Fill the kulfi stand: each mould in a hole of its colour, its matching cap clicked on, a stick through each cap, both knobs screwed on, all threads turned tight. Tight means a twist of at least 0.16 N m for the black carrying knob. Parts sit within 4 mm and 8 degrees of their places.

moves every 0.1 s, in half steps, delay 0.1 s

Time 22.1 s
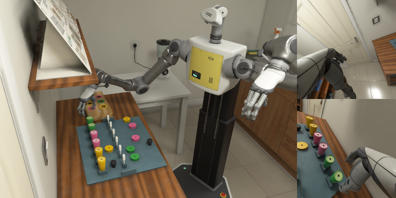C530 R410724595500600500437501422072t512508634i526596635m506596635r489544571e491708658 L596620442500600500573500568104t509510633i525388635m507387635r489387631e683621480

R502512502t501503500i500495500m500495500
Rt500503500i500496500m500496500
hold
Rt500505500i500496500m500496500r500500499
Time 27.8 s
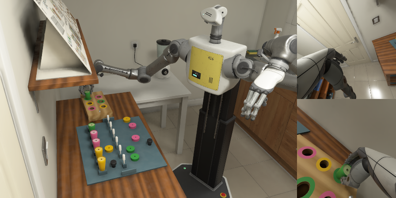C530 R389737680501600499409500458032t515526634i525574635m506573635r489547560e496701689 L596620442500600500573500568104t509510633i525388635m507387635r489387631e683621480

R502500502t500521494
Rt500516496i500492498m500492497
R502498502t500505499i500497499m500497499
R502496500t500499500i500501500m500501500
hold
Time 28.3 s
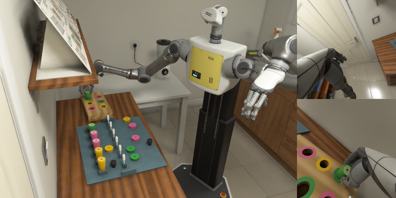C530 R389737680501600499409500458032t514526634i526575635m506574635r489547560e496701689 L596620442500600500573500568104t509510633i525388635m507387635r489387631e683621480

Ri499501500m500501500
Rt500499500i500501500m500501500
Rt500498500i500503500m500503500
Rt499494500i500507500m500508500r500499503
R502496502t499493500i500508500m500509500r500499506
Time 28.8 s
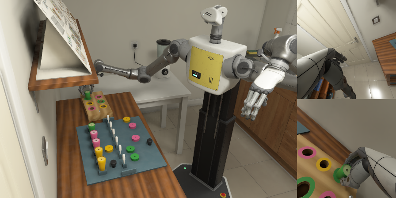C530 R389737680501600499409500458039t514523634i525578635m506577636r489547560e496701689 L596620442500600500573500568104t509510633i525388635m507387635r489387631e683621480

R502484502r500499506
R502470500r500499506
R503454495r500498505
R507444485r500498504
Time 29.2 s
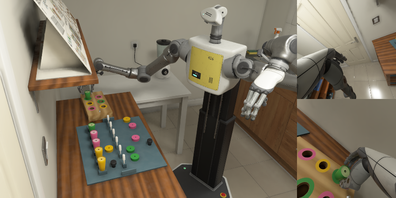C530 R389732680501600499409500458052t513516634i525585635m506585636r489545568e496700690 L595620442500600500573500568104t509510633i525388635m507387635r489387631e683621480

R513444458500496500500
R520454427500492500500m501500500
R527464406500490500500
R531474394500490500500e496520460
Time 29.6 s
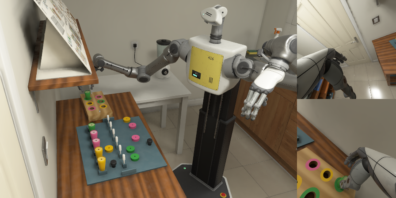C530 R393721665500600500411500454053t513516634i525585635m507585636r489543571e495701688 L596620442500600500573500568104t509510633i525388635m507387635r489387631e683621480

R532480392500490500500e496522454
R530484392498490500500
R529488394498488500500
R532492392498488498500
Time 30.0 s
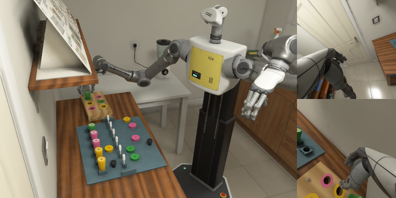C530 R398718645500600500414500449053t513516634i525585635m507585636r489543571e495704681 L596620442500600500573500568104t509510633i525388635m507387635r489387631e683621480

R532494392500490498500
R530496392500490500500
R530498392498490500500
R530502392498488500500
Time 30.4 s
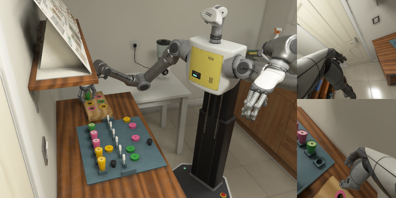C530 R405717621500600500418500442053t513516634i525585635m507585636r489543571e493707671 L596620442500600500573500568104t509510633i525388635m507387635r489387631e683621480

R531504394500488500500
R531506396500490500500
R531512394498490500500e500510433
R529518396498490500500e505510431
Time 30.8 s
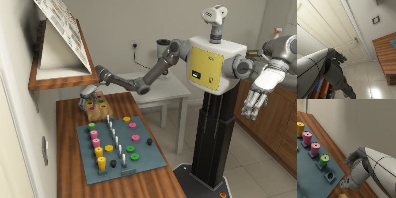C530 R412719594500600500424501435053t513516634i525585635m507585636r489543571e492710655 L596620442500600500573500568104t509510633i525388635m507387635r489387631e683621480

R527526406500490500500
R523530421500492502500
R515530450
R509526477498498500500
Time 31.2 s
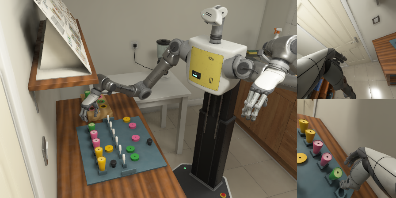C530 R416726577500600501427501431053t513516634i525585635m507585636r489543571e494711645 L596620442500600500573500568104t509510633i525388635m507387635r489387631e683621480

R503514495498498500500
hold
hold
hold
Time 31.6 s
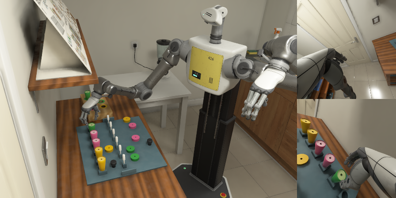C530 R417728576500600500428500431053t513516634i525585635m507585636r489543571e495712645 L596620442500600500573500568104t509510633i525388635m507387635r489387631e683621480

R501510504
R501522506
R501536506
R499544504t500502500i500498500m500498500
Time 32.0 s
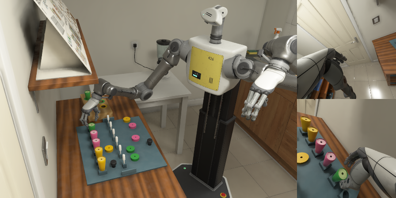C530 R417731576500600500428500431053t513516634i525585635m507585636r489543571e496712645 L596620442500600500573500568104t509510633i525388635m507387635r489387631e683621480

R499538504t501505500i500495500m500494500
R501526504t501509500i500492500m500491500
R502514502t502510500i500490500m500490500
Rt501509500i500495500m500494500
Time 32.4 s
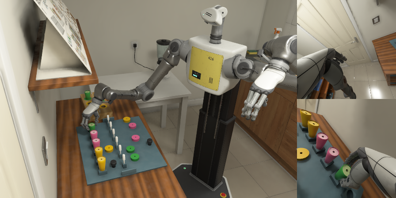C530 R417738576500600500428500431040t514522634i525579635m507578636r489543571e498714646 L596620442500600500573500568104t509510633i525388635m507387635r489387631e683621480

Rt500498500i500495500m500498500
Rt500503499i500498500m499497499
Rt501512497i499495499m499493497r500501498
Rt502522495i499493498m499491497r500500497
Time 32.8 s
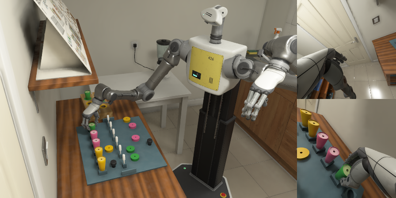C530 R417739576500600500428500431035t514523634i526575636m507575636r489543571e498714646 L596620442500600500573500568104t509510633i525388635m507387635r489387631e683621480

Rt502522494i499491497m500490496r500500497
R501496504t502522495i499490498m500489497r500500497
R501484504t501521495r500500497
R499470504t501520495i499489498r500500497
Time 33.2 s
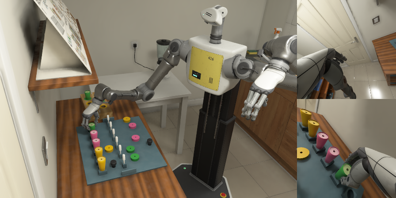C530 R417738576500600500428500431032t515526634i526575635m507574635r489544567e499714646 L596620442500600500573500568104t509510633i525388635m507387635r489387631e683621480

R499454506t501517496i499490498m500490497r500501497
R500444516t501515497i499492498m500491497r500501497
R500444547500502500500t501517496i498491498m500490497r500501497
R499450578500504500500t501520495i498490497m500489496r500501497
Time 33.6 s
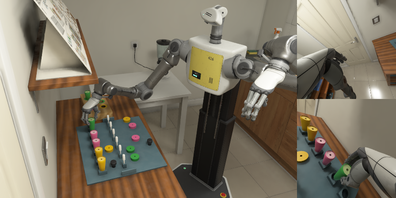C530 R416729579500600500428500431032t514526634i526574636m507574636r489545563e496713647 L596620442500600500573500568104t509510633i525388635m507387635r489387631e683621480

R499462598500506500500t501521494
R499472608500506498500t501521494r500501499
R498478612500506498500t501521494r500501499
R498482612t501521494
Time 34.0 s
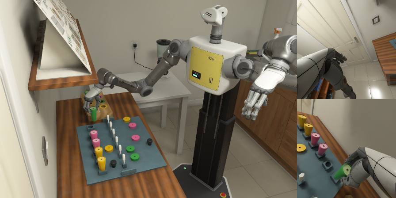C530 R416720602499600500425499434032t515526634i525574635m507574635r489546560e497712663 L596620442500600500573500568104t509510633i525388635m507387635r489387631e683621480

R498488612500504498500t501521494e517496561
R500490613500506498500t501521494
R500492613500506500500t501521494
R500494613500506500500t501521494
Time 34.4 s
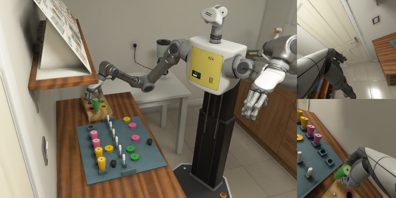C530 R416718623500600500423500437032t515526634i525574635m507574635r489546560e501711673 L596620442500600500573500568104t509510633i525388635m507387635r489387631e683621480

R498498612500506498500t501521494
R498500612500506498500t501521494
R498504612502506500500t501521494
R500508611502506500500t501521494e525492544
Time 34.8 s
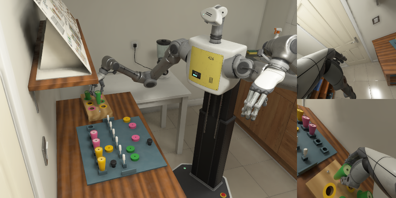C530 R416718647500600499420500440032t515526634i525574635m507574635r489546560e506709687 L596620442500600500573500568104t509510633i525388635m507387635r489387631e683621480

R501512600502506500500t501521494
R500516586500506500500t501521494
R499520559t501521494
R501520533t501521494
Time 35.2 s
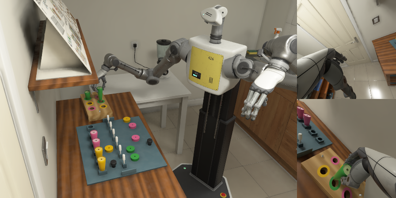C530 R416722669500600500418500443032t515526634i525574635m507574635r489546560e513707697 L596620442500600500573500568104t509510633i525388635m507387635r489387631e683621480

R501512513t501521494
Rt500521494
Rt500521494
Rt500521494
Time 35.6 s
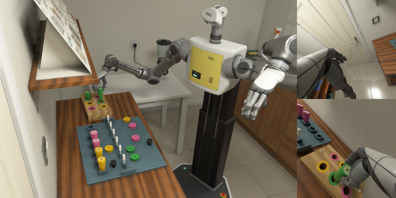C530 R415724670500600500418500443032t515526634i525574635m507574635r489546560e514708697 L596620442500600500573500568104t509510633i525388635m507387635r489387631e683621480

Rt500521494
Rt500521494
R504502501t500521494
R504512501500500502500t500521494
R504520501501500504500t500521494
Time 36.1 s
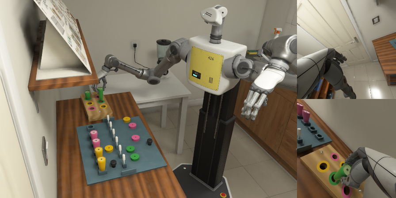C530 R416725670500600500418500443032t515526634i525574635m507574635r489546560e514708697 L596620442500600500573500568104t509510633i525388635m507387635r489387631e683621480

R502526500t500521494
R502530500t500521494
R502536502t500521494
R502536502t500521494
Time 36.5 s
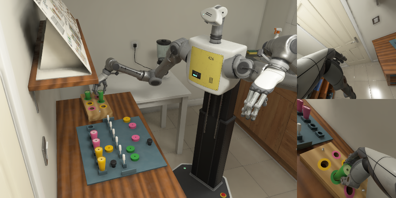C530 R416731670498600501418499443032t515526634i525574635m507574635r489546560e516710696 L596620442500600500573500568104t509510633i525388635m507387635r489387631e683621480

R502530500t500521494
R502520500t500521494
Rt500521494
Rt500521494
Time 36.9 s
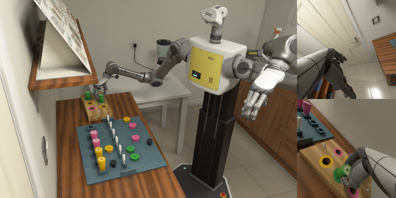C530 R416737670498600500418499443032t515526634i525574635m507574635r489546560e518711695 L596620442500600500573500568104t509510633i525388635m507387635r489387631e683621480

Rt500521495
Rt500521495
Rt500511498i500495499m500495498
R502496500t500500499i500500501m500499500
Rt500499500i500501500m500501500
hold
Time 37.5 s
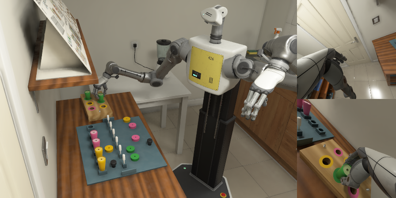C530 R416737670498600501418499443035t514524634i526575636m507575636r489546560e518711695 L596620442500600500573500568104t509510633i525388635m507387635r489387631e683621480

Ri500501499m500501500
Rt500500499i500501500m500501500
Rt499496500i500505500m500505500r500500501
Rt499491500i500508500m500511499r500498505
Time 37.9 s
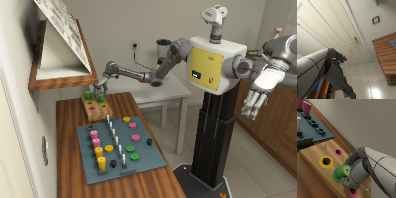C530 R416737670498600501418499443037t514523634i526576635m507576636r489546560e518711695 L596620442500600500573500568104t509510633i525388635m507387635r489387631e683621480

R502492502t499493500i500508500m500509499r500497507
R502480502t499497500m500505500r500497507
R502464500r500499506
R501450496r500500504e482492500
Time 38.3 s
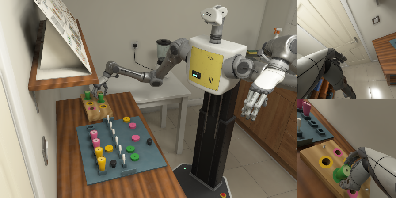C530 R416735670498600501418499443053t513516634i526585635m507586635r489543567e518711696 L596620442500600500573500568104t509510633i525388635m507387635r489387631e683621480

R503446476498498500500
R506450446498496500500r500500501
R507460420500494498500r500500501
R507468403500494498500
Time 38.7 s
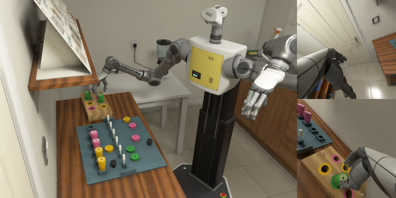C530 R416725664498600500418498442053t513516634i526585635m507586635r489543571e514710695 L596620442500600500573500568104t509510633i525388635m507387635r489387631e683621480

R508476397500492500500
R509482395500492500500
R509486395498492500500
R511488396498492500500e471508438
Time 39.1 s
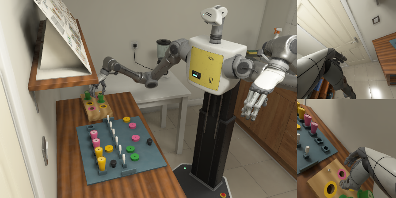C530 R418719642499600501422499438053t513516634i526585635m507586635r489543571e507711686 L596620442500600500573500568104t509510633i525388635m507387635r489387631e683621480

R511490394500492500500
R509492393500492500500
R509494393498492500500
R509498393498494500500
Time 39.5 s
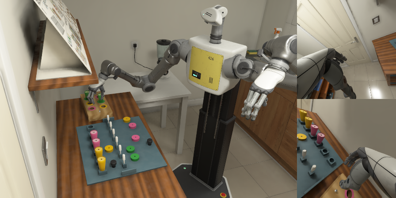C530 R419717619499600501425500434053t513516634i526585635m507586635r489543571e501712673 L596620442500600500573500568104t509510633i525388635m507387635r489387631e683621480

R509500393498494500500
R509500395500492500500
R509504395500492500500
R511506396498492500500
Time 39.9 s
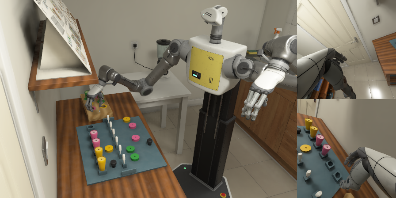C530 R421718595500600501429500430053t513516634i526585635m507586635r489543571e496712659 L596620442500600500573500568104t509510633i525388635m507387635r489387631e683621480

R511510396498492502500
R508514397498492502500
R509520404498494500500
R508528416500494500500
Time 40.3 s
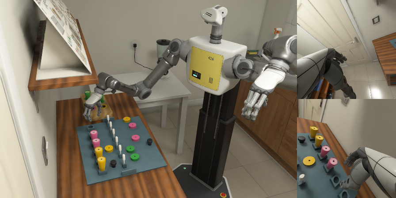C530 R422720572500600500433500426053t513516634i526585635m507586635r489543571e493710644 L596620442500600500573500568104t509510633i525388635m507387635r489387631e683621480

R505530438
R503528466498498502500
R502518490
R500508502
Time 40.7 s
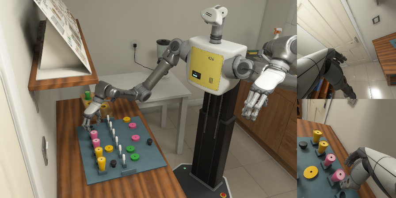C530 R424726557500600501435501424053t513516634i526585635m507586635r489543571e493710635 L596620442500600500573500568104t509510633i525388635m507387635r489387631e683621480

hold
hold
hold
R499510504
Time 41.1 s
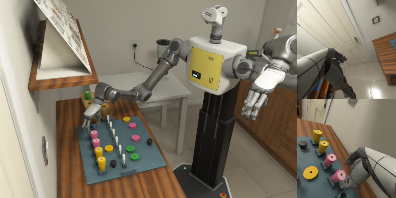C530 R423728557500600500435500424053t513516634i526585635m507586635r489543571e494710635 L596620442500600500573500568104t509510633i525388635m507387635r489387631e683621480

R499522506
R499536506
R499544506t500502500i500498500m499498500
R501540504t501505500i500495500m499494500
